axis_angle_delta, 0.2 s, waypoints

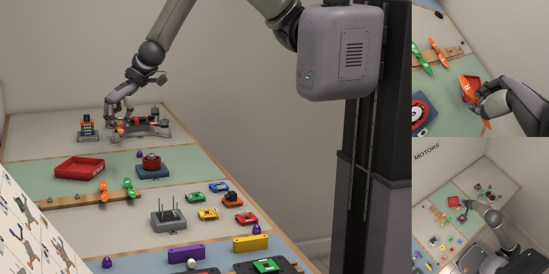R 541 -197 122, 0 0 -100, 99 10 0, 8, tips 13 28 104, 20 49 105, 5 48 105, -9 36 48. Base. Camera 725 1150 523, -28 -91 -31, -95 30 -1

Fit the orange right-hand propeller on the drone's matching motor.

position: -4.7 -6.7 0.0; rotation: 0.00 0.01 -1.00 7.0; gripper: 0.0; thumb: 0.1 0.8 -0.2; index: -0.1 -0.5 -0.2; middle: 0.1 -0.3 -0.2; ring: 0.0 0.0 0.0
base: 0.0 0.0 0.0
